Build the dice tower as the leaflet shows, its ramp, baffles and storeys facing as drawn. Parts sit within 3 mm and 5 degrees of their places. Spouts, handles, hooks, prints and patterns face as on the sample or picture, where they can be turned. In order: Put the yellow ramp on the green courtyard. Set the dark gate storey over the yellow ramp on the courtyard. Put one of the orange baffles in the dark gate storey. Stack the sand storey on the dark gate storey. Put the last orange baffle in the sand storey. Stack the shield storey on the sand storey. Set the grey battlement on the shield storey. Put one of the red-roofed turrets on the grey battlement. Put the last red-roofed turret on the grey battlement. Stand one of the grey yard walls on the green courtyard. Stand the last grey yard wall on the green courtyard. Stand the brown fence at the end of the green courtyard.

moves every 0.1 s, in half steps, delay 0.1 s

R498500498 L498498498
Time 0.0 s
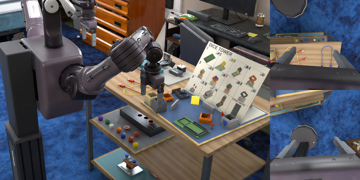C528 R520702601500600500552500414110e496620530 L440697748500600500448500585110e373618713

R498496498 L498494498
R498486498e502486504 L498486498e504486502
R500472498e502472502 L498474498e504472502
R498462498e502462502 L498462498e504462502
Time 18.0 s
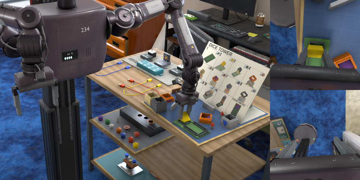C528 R425663515500600500415500447110e354581538 L564752649493600495580509560041e543622689

L498508502
L498510502
L498508502
L498504506
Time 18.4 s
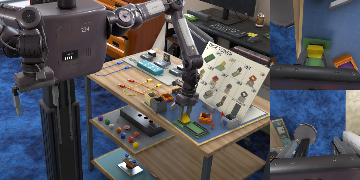C528 R425663515500600500415500447110e354581538 L564754650493600495579509560041e544623688

L498500510
L498500508502500498500
L498504504502500496500
L498504502504500494500
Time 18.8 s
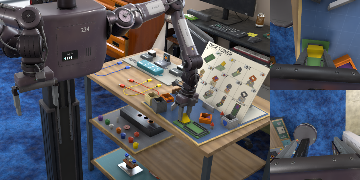C528 R425663515500600500415500447110e354581538 L564755651494600495579508560041e544623688

L498504502506500492500
L496504500506500492500
L496504500506500494500
hold
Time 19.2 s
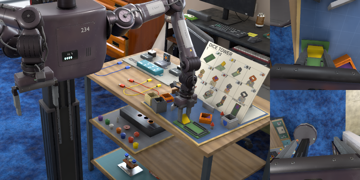C528 R425663515500600500415500447110e354581538 L564756651499600499580501561041e544623688

hold
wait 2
L496500500500500500537
hold
hold
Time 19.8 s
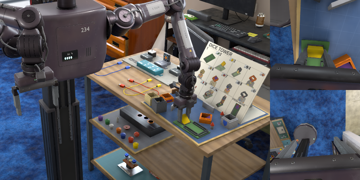C528 R425663515500600500415500447110e354581538 L564756651500600500579500561041e544624687

hold
hold
hold
L498486500
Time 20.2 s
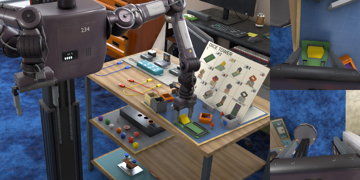C528 R425663515500600500415500447110e354581538 L564756651500600500580500561078e545624687

L498464500
L492448508500502500500e471474529
L478444522500506500500e461464535
L461444537500512500500
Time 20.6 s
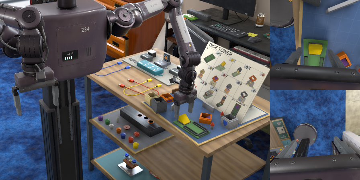C528 R425663515500600500415500447110e354581538 L563750651500600500580500560078e541620691

L443448555500516500500
L435456565500516500500
L429466568500516500500
L429482568500516500500
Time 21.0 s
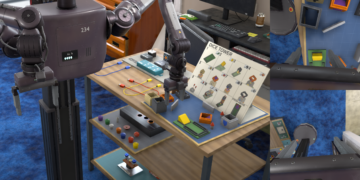C528 R425663515500600500415500447110e354581538 L550738664500600500587500550078e529607698

L435502565500516500500
L447514553500512500500e480486506
L461516539500510500500
L475512523
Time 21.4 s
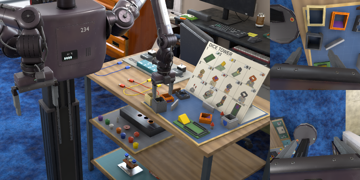C528 R425663515500600500415500447110e354581538 L537739677500600500591500540078e521599700

L488506512500502500500
hold
L498498500
hold
L498508500
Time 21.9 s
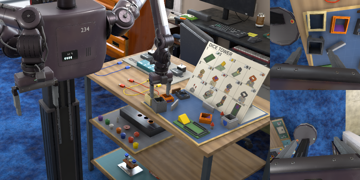C528 R425663515500600500415500447110e354581538 L535740679500600500592500538078e521599700

L500528500
L500542500500498500500
L498548500
L500546500
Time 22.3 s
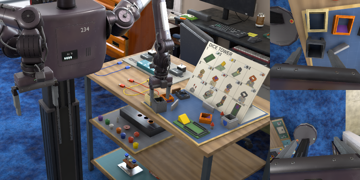C528 R425663515500600500415500447110e354581538 L535747679500600500592500539078e525604699

L498538500
L496524502
L498510500
hold
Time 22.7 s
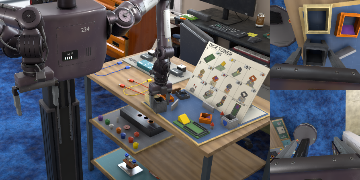C528 R425663515500600500415500447110e354581538 L536754679500600500592500539078e531611698

hold
hold
L498498502500500500476
hold
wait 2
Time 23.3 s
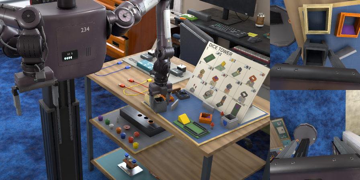C528 R425663515500600500415500447110e354581538 L536754679500600500592500539072e532611697

hold
hold
L498490500500506500500
L498474500500516500500
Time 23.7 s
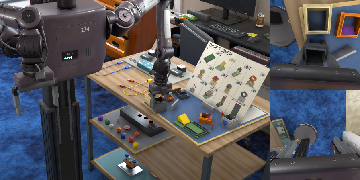C528 R425663515500600500415500447110e354581538 L536754679500600500592500539057e532611697

L500464498500534500500
L504462494502552500500e482470502
L508464488502564500500
L514468482502570500500
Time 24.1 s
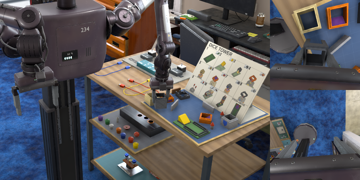C528 R425663515500600500415500447110e354581538 L536748678500600501599500515057e528606698

L518472480502570500500
L520474478502570500500
L522478478502570498500
L525480477502570498500e504492492
